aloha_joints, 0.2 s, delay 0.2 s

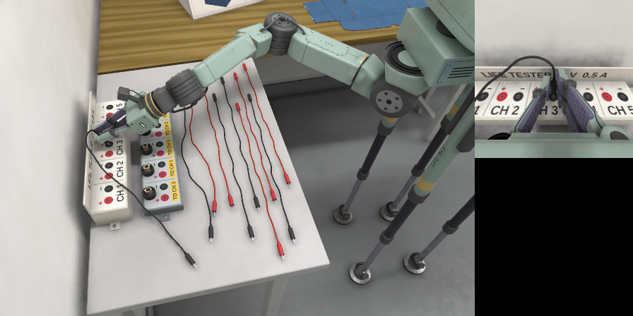R joints 45 96 -85 91 -133 52 58, 991 29 96, 88 7 -46, 8 -100 0, 10. Torso joints 570. Base. Camera 727 667 772, -7 -61 -79, -99 12 0
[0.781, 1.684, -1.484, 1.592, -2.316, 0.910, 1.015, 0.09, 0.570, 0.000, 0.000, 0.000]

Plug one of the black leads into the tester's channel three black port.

[0.805, 1.683, -1.476, 1.637, -2.312, 0.929, 1.031, 0.05, 0.570, 0.000, 0.000, 0.000]
